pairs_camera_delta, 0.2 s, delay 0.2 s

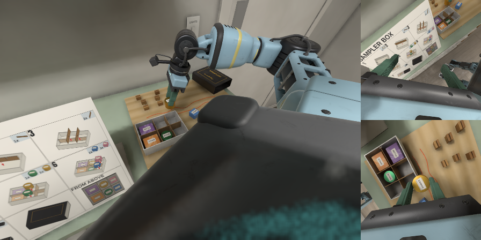R -42 -86 549, -28 67 68, -21 -74 64, 42. L -284 114 91, -2 7 100, 90 44 -1, 110. Base. Head -49 49. Camera 1376, 0 -66 -76

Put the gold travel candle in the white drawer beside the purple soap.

R: position x=-33 y=+56 z=-30 rotation rx=-0.4 ry=+0.5 rz=+0.6 grip=-3 | L: position x=+0 y=+0 z=+0 | base forward=+0 left=+0 turn_left=+0.0
